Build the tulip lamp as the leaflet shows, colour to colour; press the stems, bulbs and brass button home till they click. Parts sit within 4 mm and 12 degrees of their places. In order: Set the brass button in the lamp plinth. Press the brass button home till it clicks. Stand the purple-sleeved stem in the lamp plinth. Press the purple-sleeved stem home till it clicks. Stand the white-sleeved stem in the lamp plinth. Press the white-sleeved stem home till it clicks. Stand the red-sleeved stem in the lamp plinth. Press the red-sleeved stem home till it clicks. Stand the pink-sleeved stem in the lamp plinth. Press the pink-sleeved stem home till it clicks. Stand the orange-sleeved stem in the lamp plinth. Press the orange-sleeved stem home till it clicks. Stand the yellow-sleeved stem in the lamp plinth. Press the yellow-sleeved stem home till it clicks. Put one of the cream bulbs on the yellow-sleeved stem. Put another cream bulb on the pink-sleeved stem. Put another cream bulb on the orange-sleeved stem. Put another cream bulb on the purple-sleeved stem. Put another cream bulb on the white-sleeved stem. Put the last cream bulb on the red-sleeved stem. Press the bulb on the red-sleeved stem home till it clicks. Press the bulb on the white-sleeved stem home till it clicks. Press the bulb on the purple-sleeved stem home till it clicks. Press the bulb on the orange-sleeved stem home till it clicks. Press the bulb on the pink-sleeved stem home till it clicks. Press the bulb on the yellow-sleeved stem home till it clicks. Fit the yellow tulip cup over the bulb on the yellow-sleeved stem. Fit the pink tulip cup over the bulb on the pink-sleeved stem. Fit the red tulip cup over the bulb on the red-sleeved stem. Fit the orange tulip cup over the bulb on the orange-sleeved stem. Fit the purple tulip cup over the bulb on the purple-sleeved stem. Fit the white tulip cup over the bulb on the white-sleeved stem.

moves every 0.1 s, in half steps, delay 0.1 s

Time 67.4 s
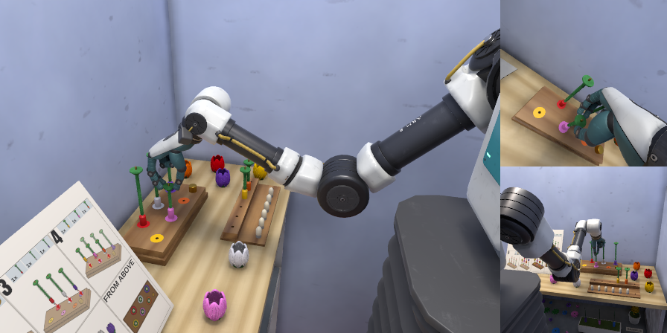C529 R457616436500600500402500522022t515527624i524563625m506564625r490541562l479539556e550595403

hold
hold
Rt500502500i500499500m500499500
Rt499500500i501500500m500501500
Rt499498500i500502500m500502500
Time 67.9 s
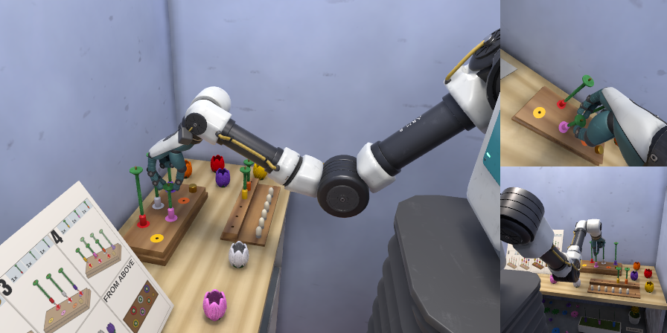C529 R457616436500600500402500522022t516527624i524564626m506564625r490541562l479539556e550595403

R501494496t499496500i500504500m500505500
Rt499492500i500509500m500508500r500500501l500500501
Rt499495500m500507500r500500502l500500502
Rm500505500
Rr500500502l500500502
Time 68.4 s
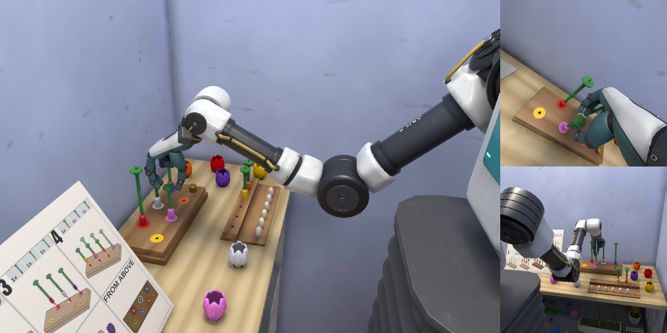C529 R457616435500600500402500522036t515520624i524572626m506572625r490541563l478539557e550595403

Rr500500502
hold
R504490498l501500501
R504478498
R514474495
R527482490
